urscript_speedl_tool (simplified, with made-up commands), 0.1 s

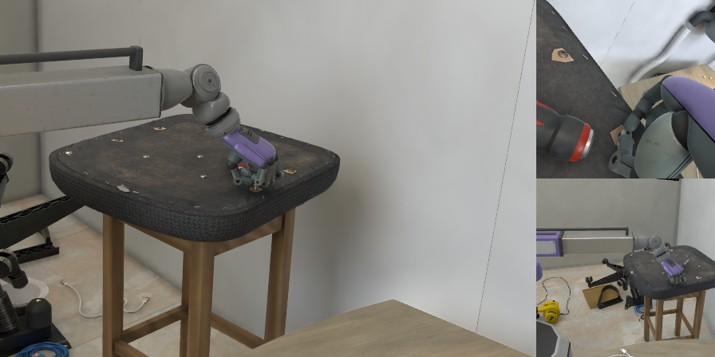R 16 583 1499, 1 99 13, 99 0 -11, 0, tips 18 37 103, 19 57 102, 7 33 79, -8 30 71, -18 31 63. Camera 783, 2 35 94, 100 -7 0

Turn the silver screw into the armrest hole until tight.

speedl(in_tool([0.003, -0.001, -0.009, -0.03, 0.12, 0.42]), a=5)
rq_move(255)
set_thumb([0.000, 0.000, 0.000])
set_index([0.000, 0.000, 0.000])
set_middle([0.000, 0.000, 0.000])
set_ring([0.000, 0.000, 0.000])
set_little([0.000, 0.000, 0.000])
